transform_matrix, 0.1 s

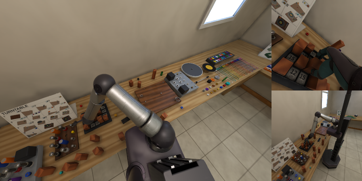R 390 458 101, 1 2 -100, 96 26 1, 35, tips 15 19 124, 23 69 125, 6 69 125, -10 42 56, -22 42 51. Base. Camera 13 140 925, 56 -13 -82, -23 -97 0
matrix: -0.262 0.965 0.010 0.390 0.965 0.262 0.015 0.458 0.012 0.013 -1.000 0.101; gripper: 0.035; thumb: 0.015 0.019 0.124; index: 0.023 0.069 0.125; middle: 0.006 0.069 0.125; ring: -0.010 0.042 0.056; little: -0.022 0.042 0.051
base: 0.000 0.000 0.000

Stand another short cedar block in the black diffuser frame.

matrix: -0.264 0.964 0.012 0.389 0.964 0.264 0.017 0.457 0.013 0.016 -1.000 0.088; gripper: 0.020; thumb: 0.016 0.038 0.120; index: 0.022 0.061 0.123; middle: 0.006 0.060 0.122; ring: -0.011 0.042 0.056; little: -0.021 0.041 0.051
